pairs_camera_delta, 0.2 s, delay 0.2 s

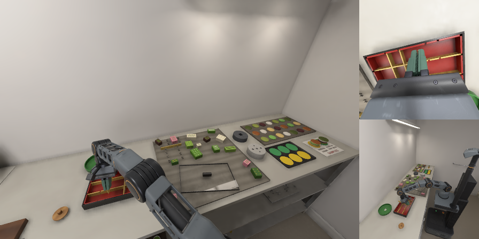R -344 317 642, 10 99 7, -98 11 -17, 3. Base. Head -18 31. Camera 691, 0 -86 -51

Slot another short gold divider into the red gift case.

position x=-17 y=+17 z=-5 rotation rx=+0.0 ry=-3.5 rz=-1.8 grip=-3 | base forward=+0 left=+0 turn_left=+0.0
